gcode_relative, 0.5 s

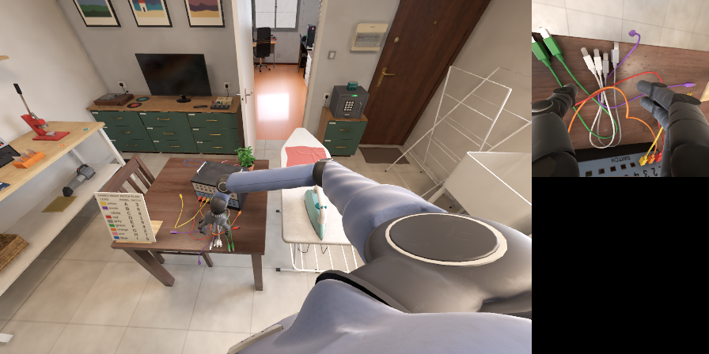R 735 -93 813, 18 25 -95, 54 78 30, 103, tips 0 -84 176, 15 35 177, -15 47 178. Base. Camera 127 -51 1730, 61 -39 -69, -54 -84 0

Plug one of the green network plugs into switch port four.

G91 G1 X0.1 Y0.6 Z-13.5 A0.0 B0.0 C0.0 S102.6
